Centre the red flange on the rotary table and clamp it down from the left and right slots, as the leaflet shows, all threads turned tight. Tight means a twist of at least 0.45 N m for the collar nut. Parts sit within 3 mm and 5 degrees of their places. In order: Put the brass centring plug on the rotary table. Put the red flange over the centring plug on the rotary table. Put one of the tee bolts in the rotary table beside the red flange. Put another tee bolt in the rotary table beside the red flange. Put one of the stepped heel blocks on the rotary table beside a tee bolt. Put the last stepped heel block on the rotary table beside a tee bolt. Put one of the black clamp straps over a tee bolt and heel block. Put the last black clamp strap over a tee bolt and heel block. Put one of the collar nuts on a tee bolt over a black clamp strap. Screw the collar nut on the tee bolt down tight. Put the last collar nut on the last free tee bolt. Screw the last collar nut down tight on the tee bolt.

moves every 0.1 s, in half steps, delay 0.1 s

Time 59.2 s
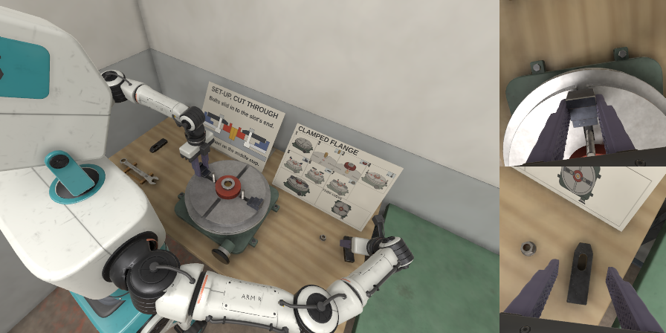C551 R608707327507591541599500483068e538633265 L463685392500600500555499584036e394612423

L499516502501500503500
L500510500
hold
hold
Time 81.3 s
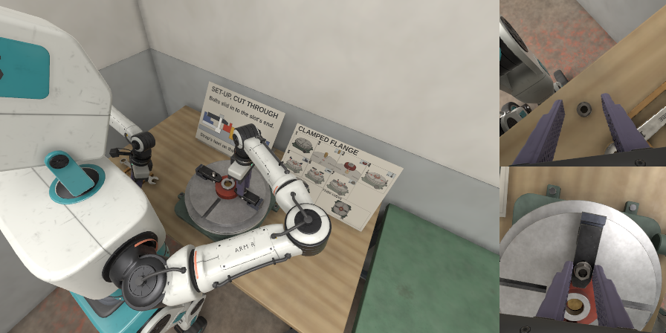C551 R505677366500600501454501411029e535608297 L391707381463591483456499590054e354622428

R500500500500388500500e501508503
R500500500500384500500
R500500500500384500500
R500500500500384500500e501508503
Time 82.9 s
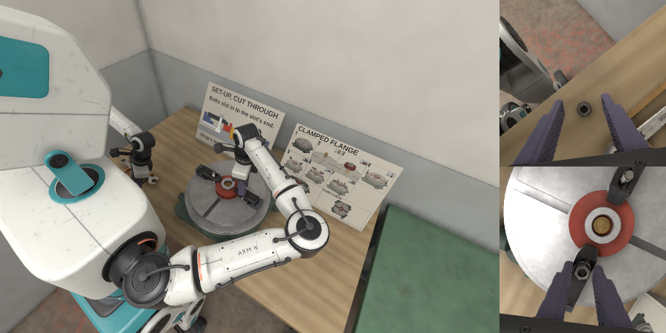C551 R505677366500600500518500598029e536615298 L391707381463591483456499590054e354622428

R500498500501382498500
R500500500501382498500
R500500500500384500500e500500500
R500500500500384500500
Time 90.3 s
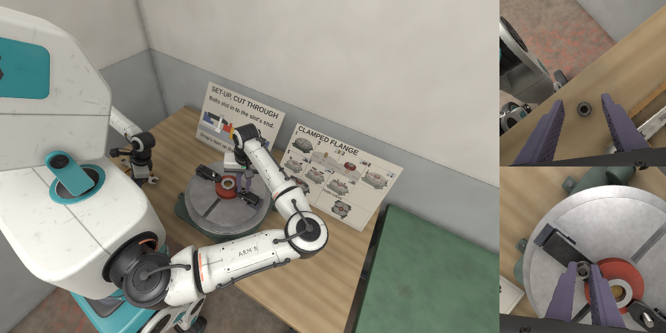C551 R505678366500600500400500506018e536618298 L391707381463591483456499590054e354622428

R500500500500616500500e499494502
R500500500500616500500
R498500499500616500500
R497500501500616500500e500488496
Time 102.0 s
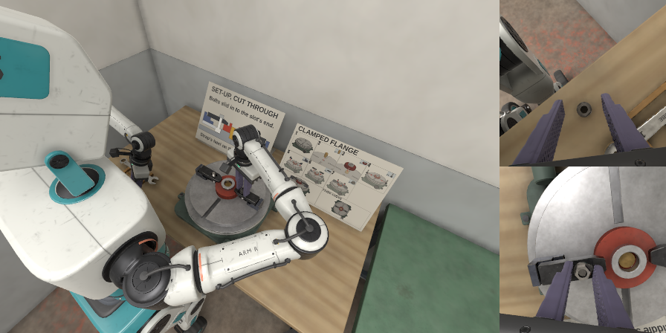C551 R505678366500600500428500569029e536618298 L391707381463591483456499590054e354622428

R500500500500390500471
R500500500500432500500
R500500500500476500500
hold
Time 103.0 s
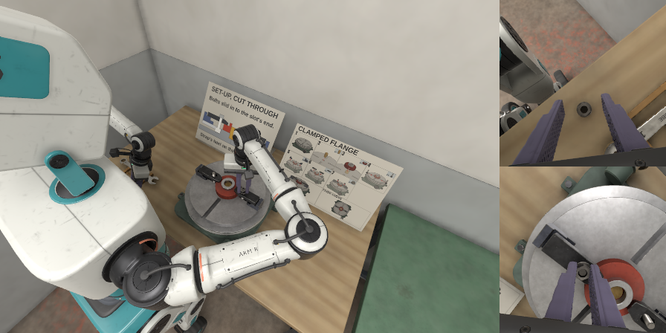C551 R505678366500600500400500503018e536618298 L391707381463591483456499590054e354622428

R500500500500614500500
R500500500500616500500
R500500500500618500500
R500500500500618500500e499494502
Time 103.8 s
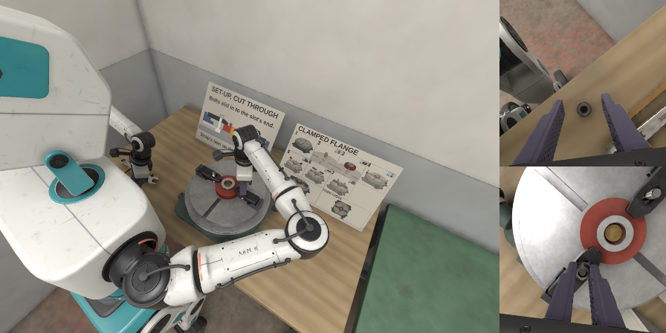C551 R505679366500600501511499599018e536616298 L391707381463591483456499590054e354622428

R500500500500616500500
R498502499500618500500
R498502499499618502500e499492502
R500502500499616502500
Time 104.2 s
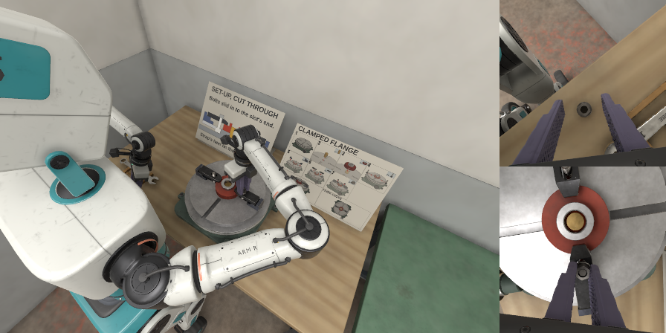C551 R505679366500600501583499555018e536615297 L391707381463591483456499590054e354622428

R498502499499616502500
R498502499500616500500e499490497
R498502499500616500500
R498502499501616503500
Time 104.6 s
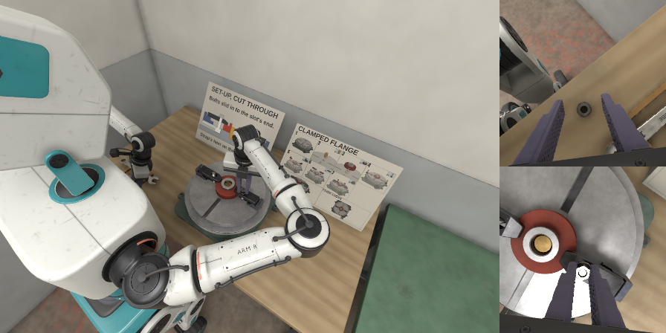C551 R505679366501600500596499472018e536613298 L391707381463591483456499590054e354622428

R500502500501618503500
R500502500501618503500e498490499
R497502501499616502500
R497502501500616500500
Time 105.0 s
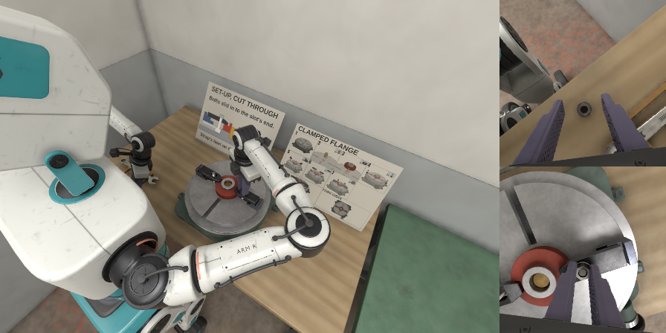C551 R505679366500600500540500408018e536611297 L391707381463591483456499590054e354622428

R500502500500616500500e499490497
R500502500502608501511
R500502500502568501500
R500502500500526500500
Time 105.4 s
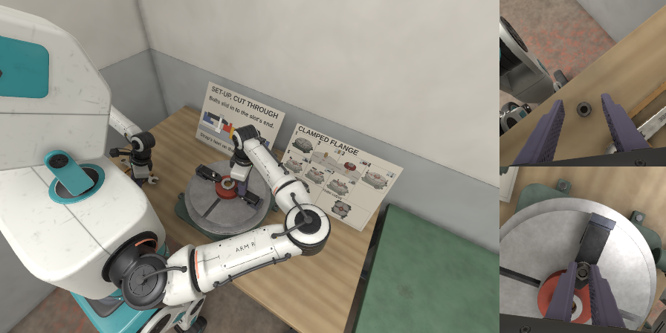C551 R505679366500600500458500409018e535609297 L391707381463591483456499590054e354622428

hold
hold
hold
R500498500502490501500
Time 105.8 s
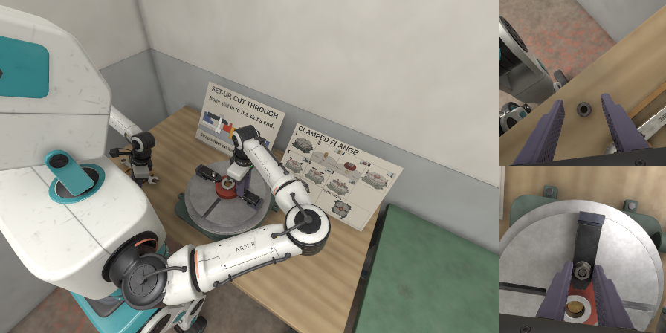C551 R505679366500600500447500415029e535609297 L391707381463591483456499590054e354622428

R500498500502450501500
R500500500500408500500
R500500500498388499500e500506504
R499500502500384500500
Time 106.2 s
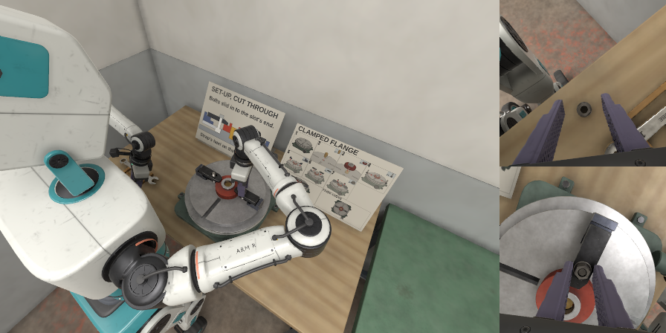C551 R505679366500600500481500402029e535611297 L391707381463591483456499590054e354622428

R500500500500384500500e500502500
R501500498500384500500
R500500500500384500500
R502500501500384500500
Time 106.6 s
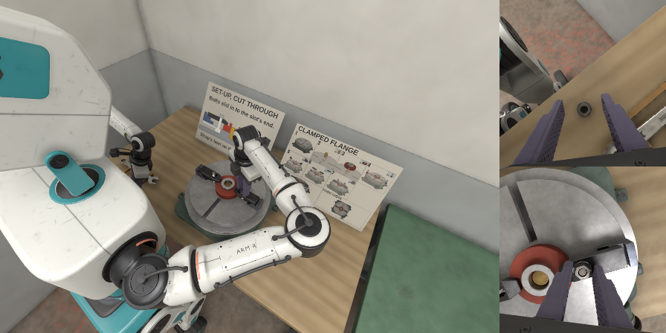C551 R505679366500600500562500422029e536612297 L391707381463591483456499590054e354622428

R500500500501384498500e501504498
R500500500501382498500
R500500500500382500500
R500500500500384500500
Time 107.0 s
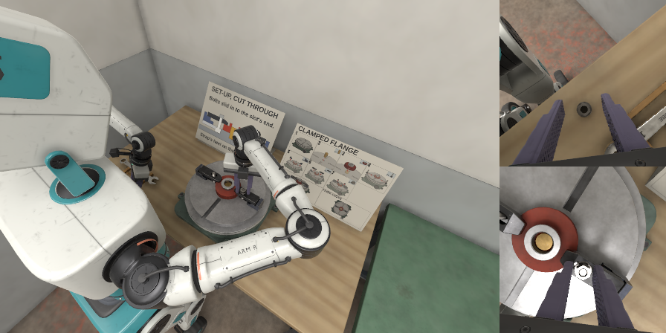C551 R505679366500600501600500498029e536613297 L391707381463591483456499590054e354622428

R500500500500384500500e500500500
R499500502501384498500
R499500502501384498500
R500500500500384500500
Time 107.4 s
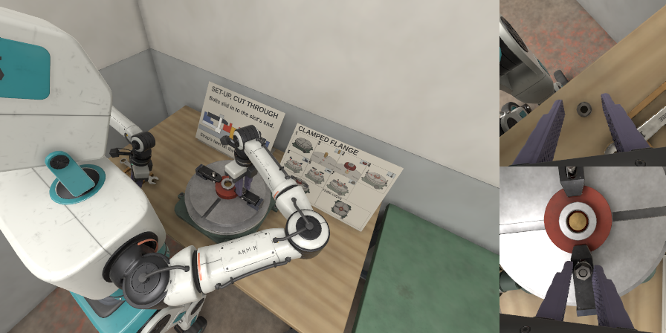C551 R505679366500600500566500575029e536615297 L391707381463591483456499590054e354622428

R500500500500384500500e501502498
R500500500500384500500
R500500500501382498500
R500500500501382498500
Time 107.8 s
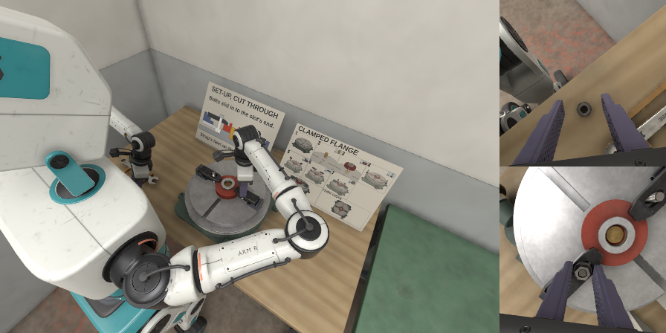C551 R505679366500600500485500599029e536616298 L391707381463591483456499590054e354622428

R501500498500384500500e500500500
R500500500500384500500
R500500500500384500500
R500500500500392500471
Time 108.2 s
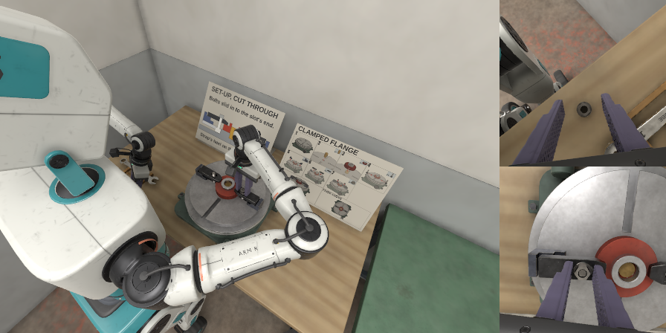C551 R505679366500600500415500552029e536617298 L391707381463591483456499590054e354622428

R500500500500432500500
R500500500500476500500
R500500500500496500500
hold
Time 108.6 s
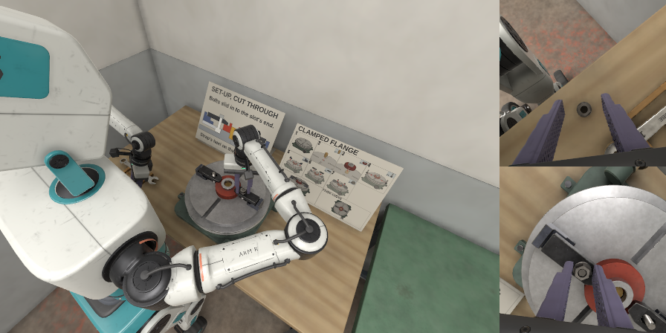C551 R505679366500600500400500503019e536619298 L391707381463591483456499590054e354622428

hold
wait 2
R500500500500546500500e500492496
R500500500500592500500 Le500498500
R500500500500608500500
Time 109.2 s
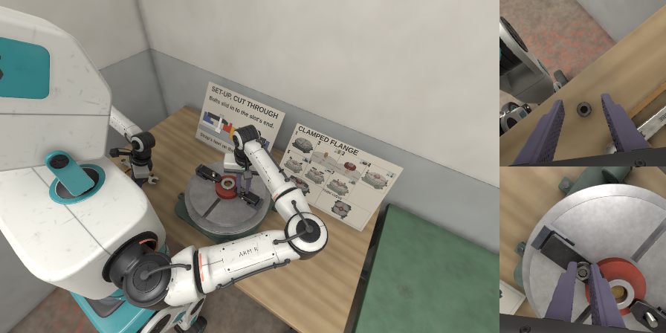C551 R505679366500600500401500515018e536618298 L391707381463591483456499590054e354622428

R500500500500608500500
R500500500500610500500
R500500500500610500500e499490502
R500500500500610500500
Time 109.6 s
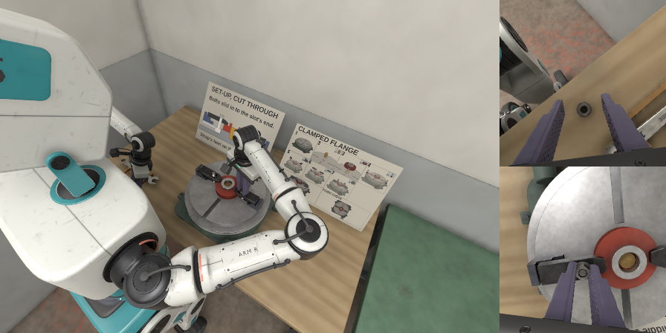C551 R505679366500600501444499583018e536618298 L391707381463591483456499590054e354622428

R500500500499610502500
R500500500499610502500
R500500500499610502500e498492503
R498500499500608500500
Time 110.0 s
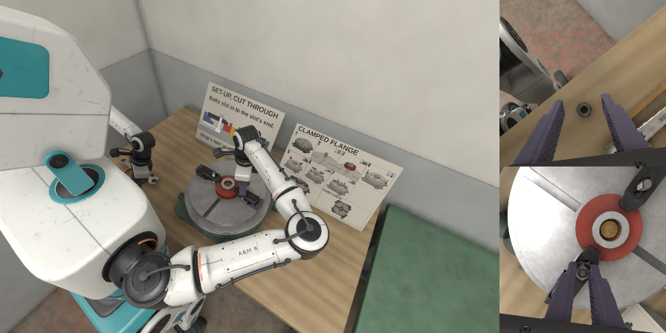C551 R505679366500600501522499598018e536616297 L391707381463591483456499590054e354622428

R498500499500608500500
R498500499499610502500e498492503
R500500500499610502500
R498500499499610502500
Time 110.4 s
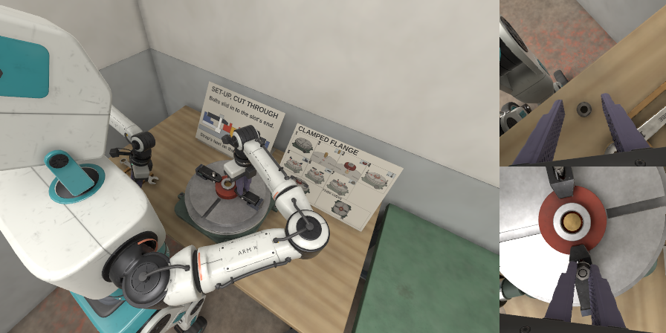C551 R505679366501600501586499551018e536615297 L391707381463591483456499590054e354621428

R498500499499610502500e499490497
R498500499501610503500
R498500499501610503500
R497500501499610502500
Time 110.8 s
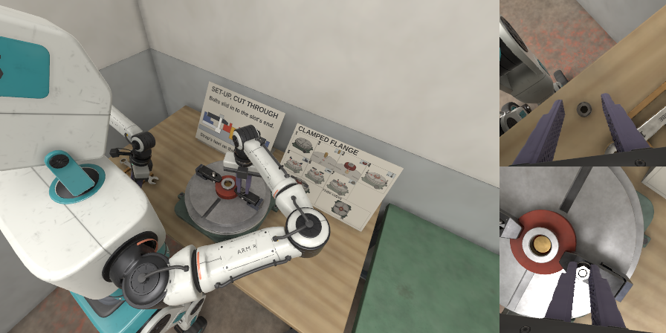C551 R505679366500600500596500471018e536613297 L391707381463591483456499590054e354622428

R497500501499610502500e498488499
R498500499502610501500
R500502500502610501500
R498502499502608501500
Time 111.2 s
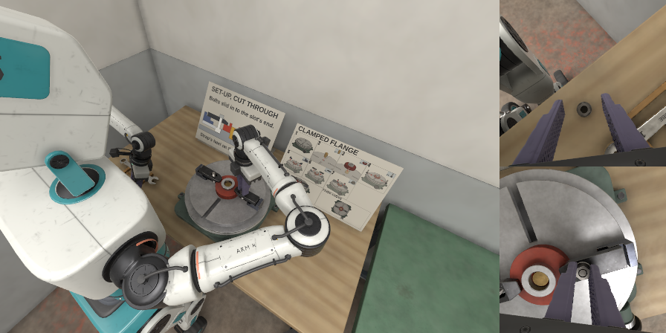C551 R505679366500600500544500410018e535611297 L391707381463591483456499590054e354622428

R498500499502602501500e498492499
R498500499499566502500
R498500499499526502500
R500500500
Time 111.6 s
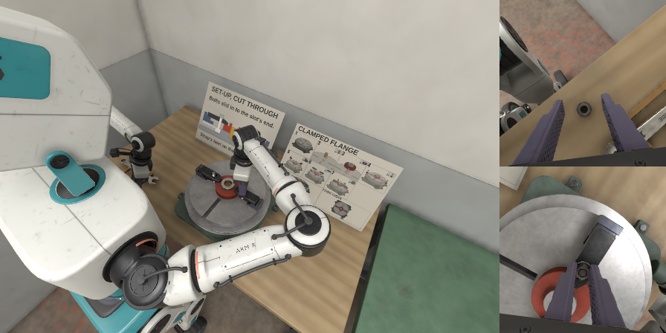C551 R505679366500600500480500402019e535610297 L391707381463591483456499590054e354622428

hold
R500500500500504500522 L500502500500498500500
L500516500500490500500
L502532501500482500500
L502536501500484500500
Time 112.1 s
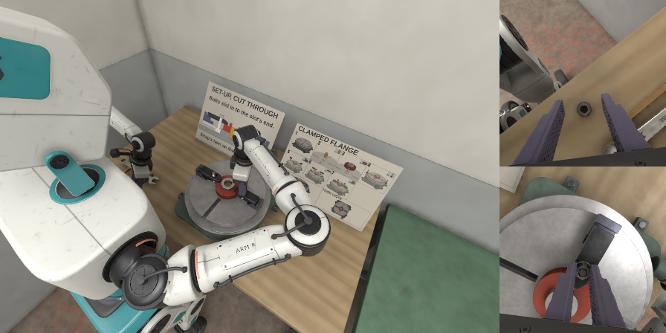C551 R505679366500600500478500403027e535610297 L391709381464591482454499589054e354622428

L500532500500492500460
L500520500500498500460
R501496498 L500508500500500500460
R508466488500498500500 L500502500500500500460
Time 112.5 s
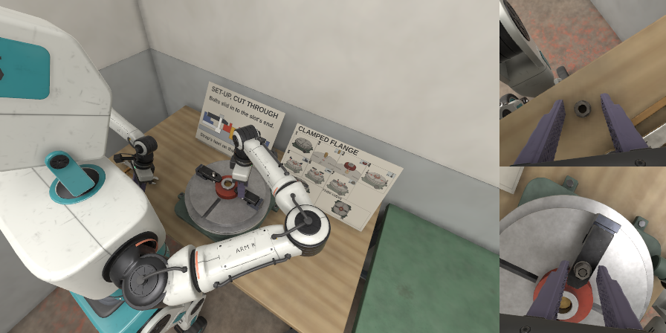C551 R505679366500600500476500403041e535610297 L392715381465591479447499585041e353626427

R517438470500494500500
R537442438500486500500
R555464407500478500500
R565482392500474500500e510512381
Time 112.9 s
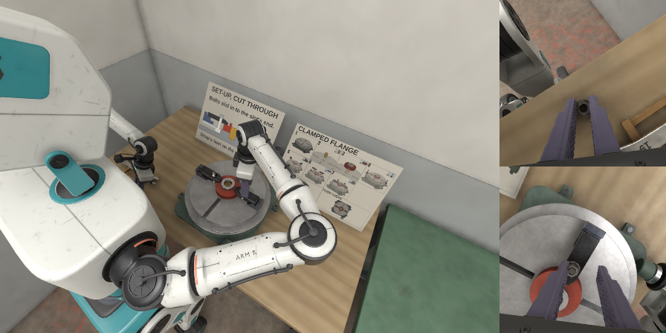C551 R509669359500600500482500402041e536607289 L392715381465591479447499585018e353626427

R563492393500476500500e500516381
R553496410497480501500
R540498430497484501500
R521500464498490499500
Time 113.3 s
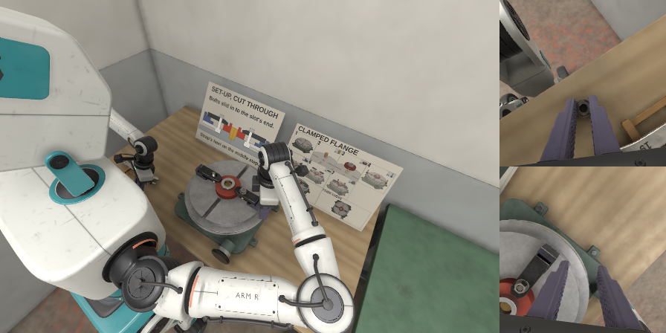C551 R522666337500600501499501400041e537611264 L392715381465591479447499585018e353626427

R508500488
hold
hold
hold
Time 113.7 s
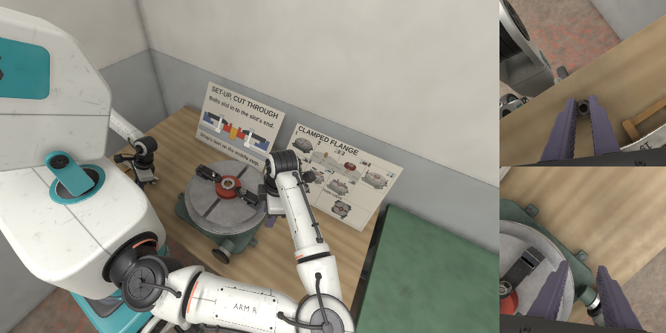C551 R525666332500600501503501400041e536613259 L392715381465591479447499585018e353626427

hold
L503466499
L510430499500498500500
L526408500500496500500
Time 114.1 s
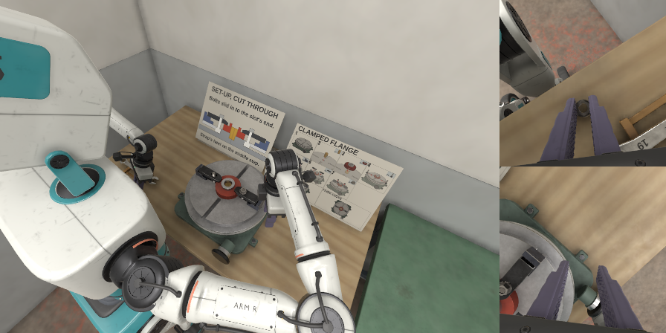C551 R525666332500600500503500400041e536612259 L392710381465591479447499585018e353625427

L545402500500494500500e522448502
L565408502500490500500e549446501
L584420502500486500500
L599434501499486502500
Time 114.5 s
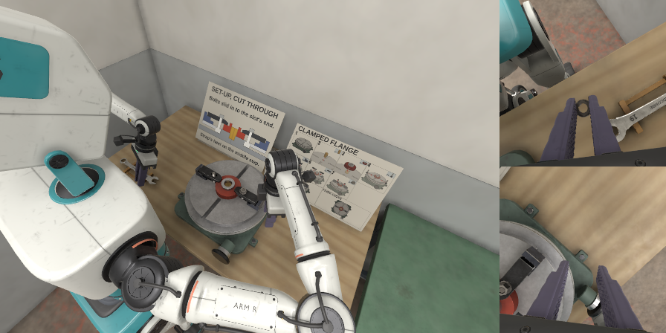C551 R525666332500600500503500400041e537612259 L403691381467592478442499581018e357614427

R500500500 L608446502500484500500
L612460503501484498500
L615466502499482497500
L615472502498482499500
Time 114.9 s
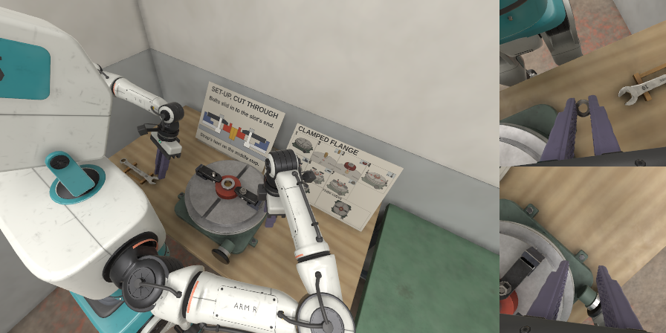C551 R525666332500600500503500400041e537613259 L427680382470592474433499574018e375608427

L617474503500482500500
L617474503501482498500
L617474503501482498500
L615476505501484498500
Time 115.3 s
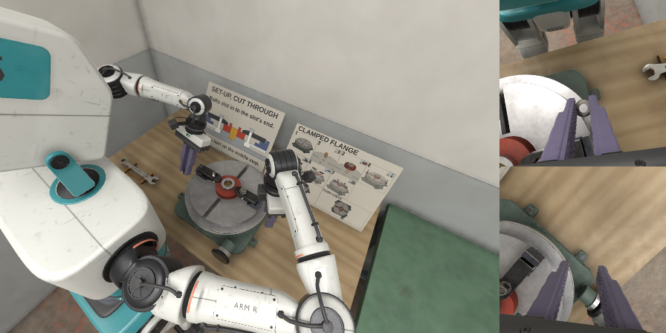C551 R525666332500600500503500400041e537613259 L452673382473591469423499564018e395607421

L609480503500484500500
L583500503500488500500
L554520504501492498500
L526520505
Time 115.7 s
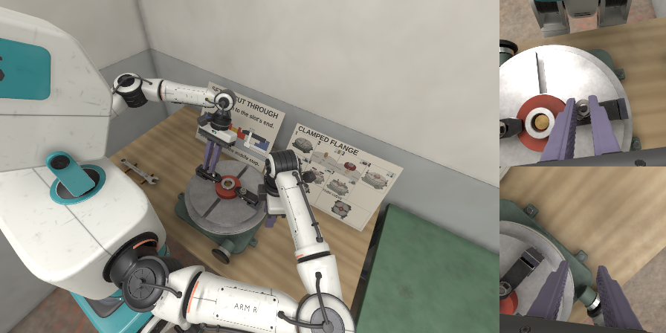C551 R525667332500600500503500400041e537613259 L473671383476591466417499556018e413608411

L508508503501498498500
hold
hold
L501510503
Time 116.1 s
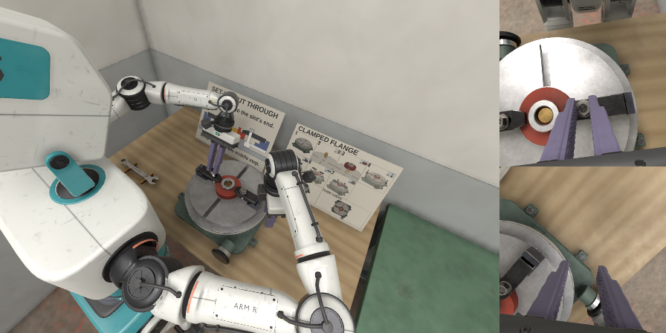C551 R525666332500600500503500400041e536613259 L475673383477591466416499555018e415609410

L500518504
L501518503
L502512501
hold
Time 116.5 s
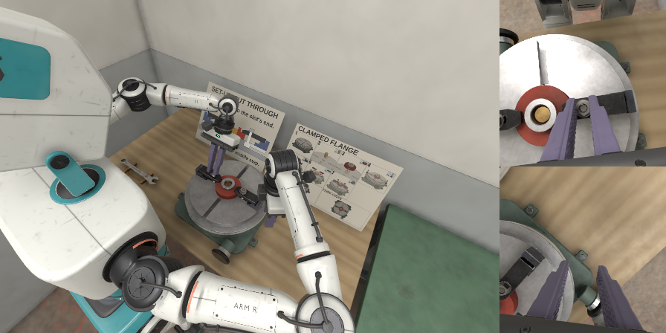C551 R525666332500600500503500400041e536613259 L475676384477591466416499555018e415611410

hold
L499500502503536499500
L498500503501570498500
L499500502502584501500
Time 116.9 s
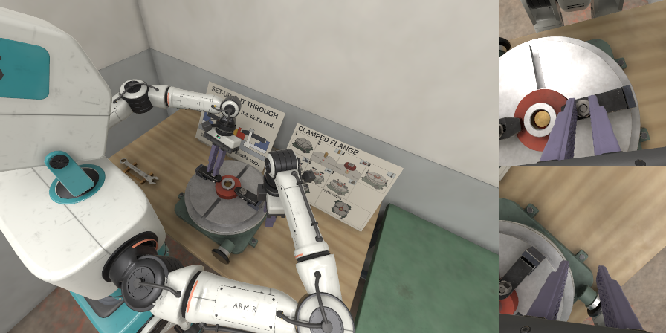C551 R524666332500600500503500400041e536613259 L474676384471591471428499569018e417611409

L501500503500586500500
L500500504500586500500e529490462
L500500504498580499511
L501500503501550498500
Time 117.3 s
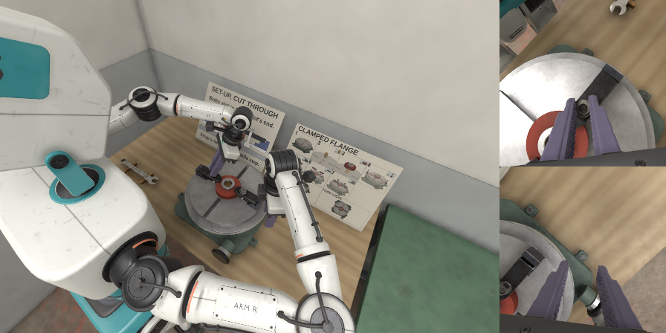C551 R525666332500600500503500400041e537612259 L474676384459591494483499599018e427611399

hold
L500500500498502499500
L500502500498500496500
L503504499500500478500
